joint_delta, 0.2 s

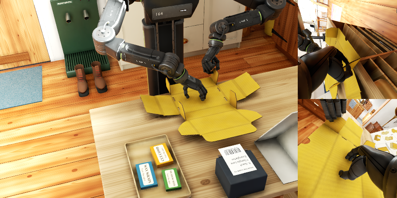R joints 71 30 -88 87 91 -47 -28, 518 -11 14, 0 1 -100, 21 98 1, 42, tips 15 15 103, 18 68 105, 4 71 105, -11 73 102, -24 74 91. L joints 60 55 -87 136 29 -60 -2, 416 113 39, 53 24 -81, -20 97 16, 0, tips 15 -31 90, 16 -44 92, 6 -37 55, -8 -34 49, -18 -34 44. Torso joints 671. Base. Camera 1597 -351 896, -78 11 -62, 19 98 -7

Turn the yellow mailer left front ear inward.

R494497497490498503494508t498493501i499503500m500500500r500500500 L568465521418717490441501t502484489i504517487m500499498r500499499l501500500
